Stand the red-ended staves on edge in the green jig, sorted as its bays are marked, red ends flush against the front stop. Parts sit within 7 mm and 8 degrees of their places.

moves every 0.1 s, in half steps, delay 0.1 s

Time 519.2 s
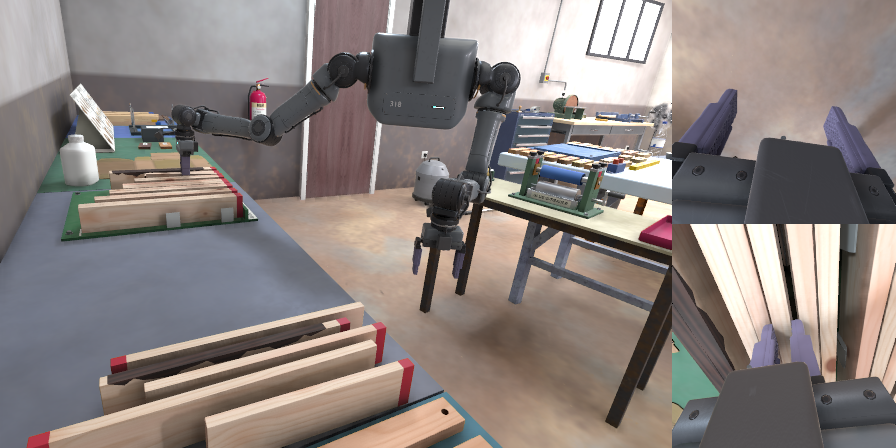C520 R361597622497600498547500412017e440548606 L572615484500600500400500507094e614575563

hold
hold
R501500498499500502500
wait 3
R500502500500500500510
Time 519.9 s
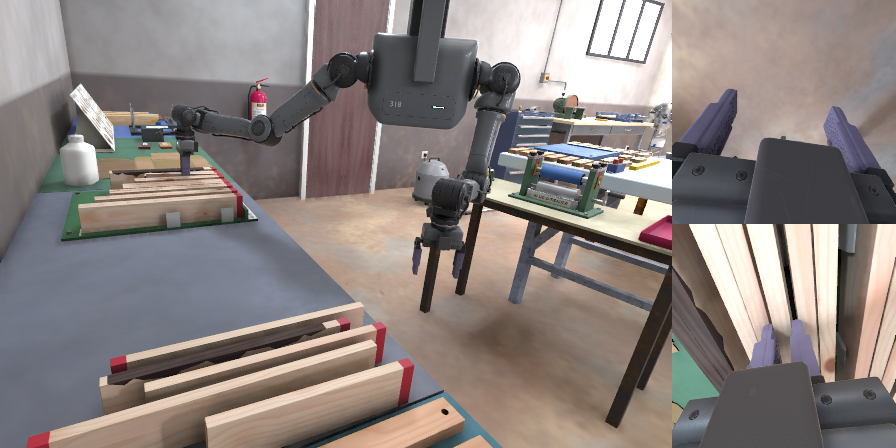C520 R361597622496600498547500412017e440548606 L572615484500600500400500507094e614575563

R500502500500500500503
R500500500
hold
hold
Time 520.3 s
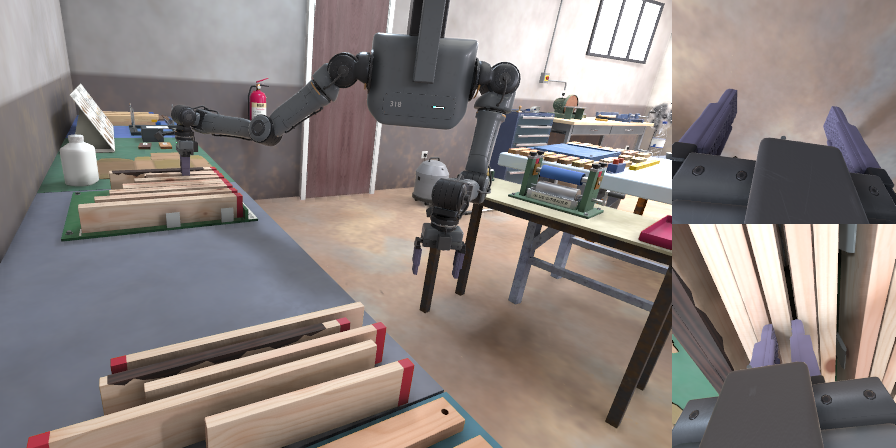C520 R361598622497600498547500412018e440548606 L572615484500600500400500507094e614575563

hold
hold
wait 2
R484490490500500500505
R468478478
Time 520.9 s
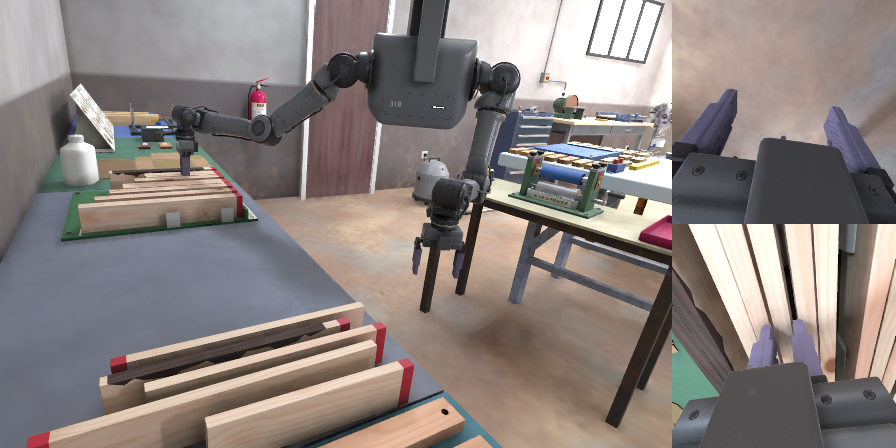C520 R361597622496600498547500412020e440548606 L572615484500600500400500507094e614575563

R466470460
R476474444
R488486421
R496496405
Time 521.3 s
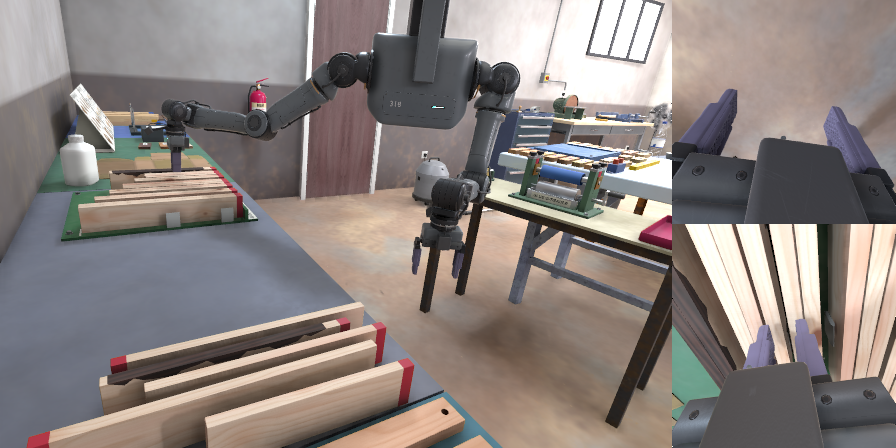C520 R355592613496600498547500412025e436544604 L572615484500600500400500507094e614575563

R499500397
R502500394
R511500395
R517500395
